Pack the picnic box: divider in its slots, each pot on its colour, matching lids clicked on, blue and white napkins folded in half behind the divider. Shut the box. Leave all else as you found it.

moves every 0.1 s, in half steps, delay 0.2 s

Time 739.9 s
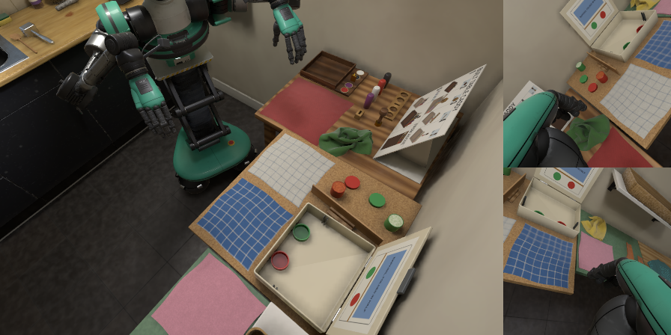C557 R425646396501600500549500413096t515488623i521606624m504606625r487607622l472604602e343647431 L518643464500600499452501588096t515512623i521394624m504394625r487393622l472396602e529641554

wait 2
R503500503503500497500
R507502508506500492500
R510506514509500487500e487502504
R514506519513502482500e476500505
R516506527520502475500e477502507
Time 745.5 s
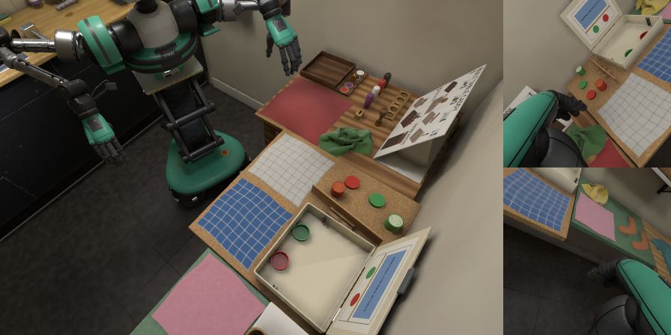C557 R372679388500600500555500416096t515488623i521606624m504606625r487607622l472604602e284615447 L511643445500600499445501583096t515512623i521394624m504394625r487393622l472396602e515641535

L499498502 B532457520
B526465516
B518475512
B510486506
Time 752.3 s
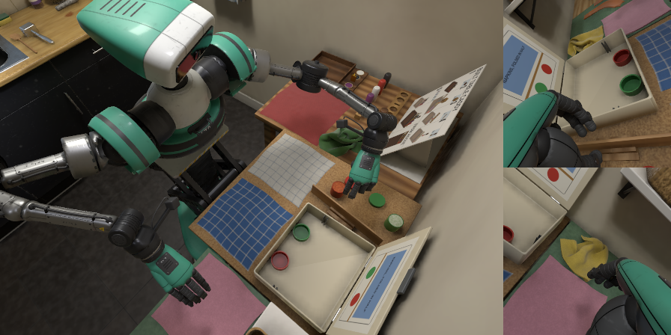C557 R447679290500600500576500435096t515488623i521606624m504606625r487607622l472604602e346615322 L564695354496600494546507589027t515474624i524432625m506432625r490460566l478461560e542664450

L500552471498538499500
L500552471498538499500
L500538477498530499500
hold
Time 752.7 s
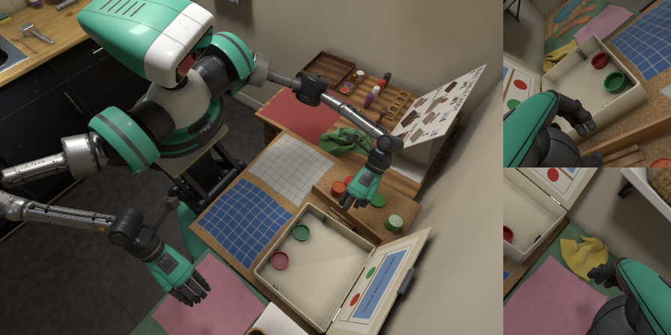C557 R447679290500600500576500435096t515488623i521606624m504606625r487607622l472604602e346615322 L564706348494600494569508572028t515475624i524432625m506431625r490460566l478461560e541665435

L499502498
hold
hold
L499506502t500496500i500504500m500505500
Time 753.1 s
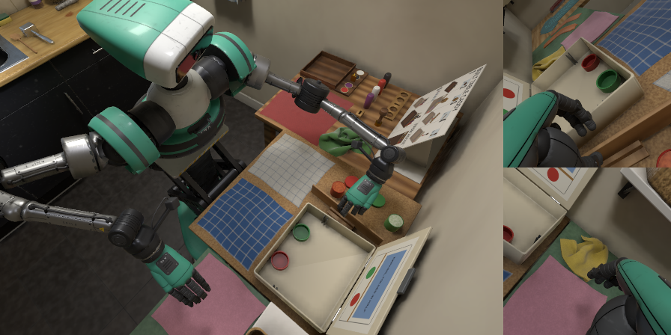C557 R447679290500600500576500435096t515488623i521606624m504606625r487607622l472604602e346615322 L564708347494600494573509568028t515475624i524432625m506431625r490460566l478461560e540665431

L495518504
L493528506i500504500
L495532506t500497500i500505500m500505500
L499532502t500497500m500505500
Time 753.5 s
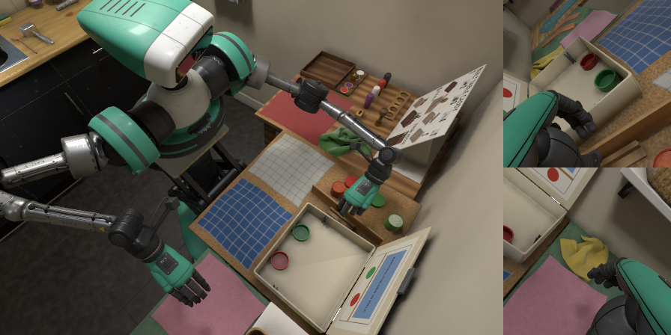C557 R447679290500600500576500435096t515488623i521606624m504606625r487607622l472604602e346615322 L563711347494600494573508568020t515471624i524436625m506436625r490460566l478461560e540667432

L500528500i500505500
L500518500t500497500i500505500m500505500
L498510501t500497500i500505500m500505500
Li500505500
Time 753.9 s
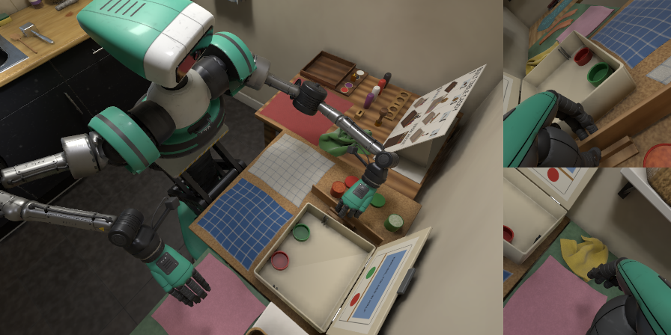C557 R447679290500600500576500435096t515488623i521606624m504606625r487607622l472604602e346615322 L563717348494600494573508568012t515468624i524441625m506441625r490460566l478461560e539669432

Lt500497501i500505500m500505500
Lt500497500i500505500m500505500
Lt500496500i500504500
Lt500493498i499503499m500502499
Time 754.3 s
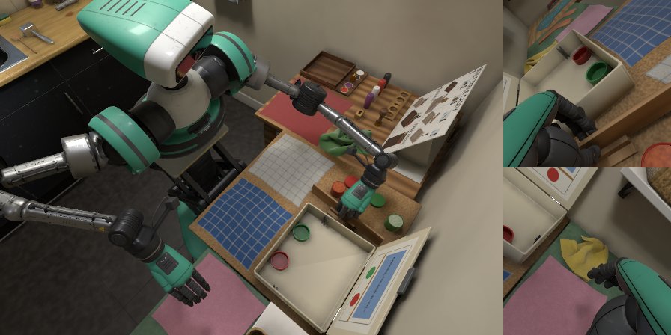C557 R447679290500600500576500435096t515488623i521606624m504606625r487607622l472604602e346615322 L563717348494600494573508568004t515466625i524447626m506447626r490460566l478461560e538669432

Lt501482493i497508496m500507495r500500497l501500498
Lt503472487i496513493m499511492
Lt503472487i496514493m499513492r500500497l501499497
Li497515494m499514493r500500497l501499497
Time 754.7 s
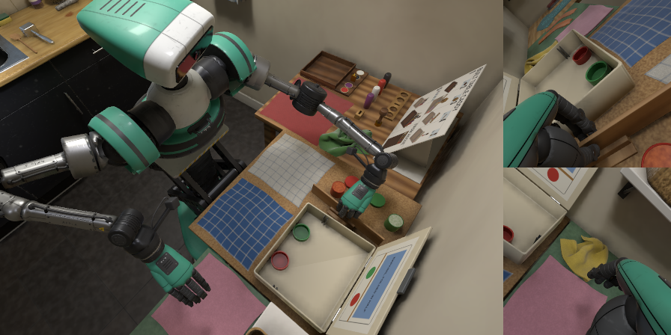C557 R447679290500600500576500435096t515488623i521606624m504606625r487607622l472604602e346615322 L563717348494600494573508568001t515463624i523448625m506447625r490460564l479461558e538669432

L500498500i497515493r500500497
L500490500i497516493r500500497l500500498
L500476500t504473488i496515493m502513492r500500497l500500498
L500454500
